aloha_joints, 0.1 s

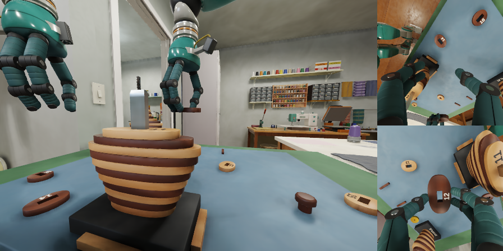R joints 136 38 -96 77 121 -84 -75, 509 9 1056, 0 1 -100, -75 66 0, 40, tips 0 -30 145, 12 28 147, -12 28 146. L joints 92 82 -43 115 -69 99 80, 422 233 1057, 2 -16 -99, 94 33 -3, 59, tips 0 39 145, 12 -37 147, -12 -37 146. Torso joints 433. Base. Head 0 5. Camera 195 0 1034, 100 0 -9, 0 -100 0
[1.609, 1.425, -0.757, 2.007, -1.211, 1.734, 1.397, 0.47, 0.000, 0.039, 0.145, 0.012, -0.037, 0.147, -0.012, -0.037, 0.146, 2.367, 0.656, -1.667, 1.346, 2.114, -1.470, -1.310, 0.32, 0.000, -0.030, 0.145, 0.012, 0.028, 0.147, -0.012, 0.028, 0.146, 0.433, 0.000, 0.000, 0.000, 0.000, 0.087]

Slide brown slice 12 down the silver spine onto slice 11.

[1.612, 1.425, -0.756, 2.008, -1.210, 1.736, 1.398, 0.47, 0.000, 0.039, 0.145, 0.012, -0.038, 0.147, -0.012, -0.038, 0.146, 2.458, 0.660, -1.592, 1.379, 2.179, -1.563, -1.406, 0.20, 0.000, -0.017, 0.142, 0.012, 0.018, 0.145, -0.012, 0.018, 0.144, 0.432, 0.000, 0.000, 0.000, 0.000, 0.090]
